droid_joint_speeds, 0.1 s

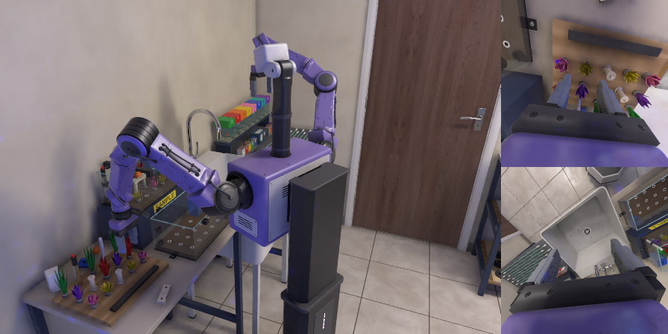R joints 160 37 39 68 77 145 137, 473 -347 538, 0 0 -100, 0 100 0, 94. L joints 154 33 -12 116 -29 -42 40, 416 401 118, 0 -1 -100, -37 93 0, 50. Torso joints 786. Base. Camera -699 858 929, 66 -63 -41, -70 -72 -1

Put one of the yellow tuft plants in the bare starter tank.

[0.01, 0.03, 0.01, 0.05, 0.00, -0.02, 0.04, 0.00, -0.34, 0.00, 0.05, -0.03, -0.32, 0.37, 0.18, 0.47, 0.007, 0.000, 0.000, 0.00]
